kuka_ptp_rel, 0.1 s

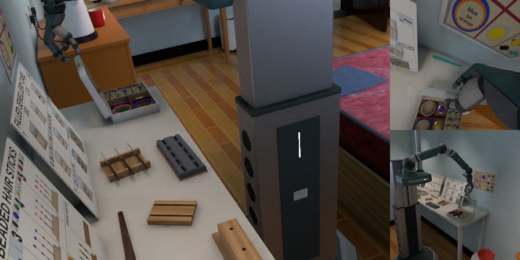R joints -65 61 74 40 0, 293 537 238, -22 -47 -86, 36 78 -52, 18, tips 15 24 124, 16 70 125, 6 44 74. Torso joints 881. Base. Camera -1074 519 615, 86 -21 -47, -31 -94 -14

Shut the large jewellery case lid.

PTP_REL {A1 -0.10, A2 0.13, A3 -0.22, A4 0.09, A5 0.10}
GRIP(18.1)
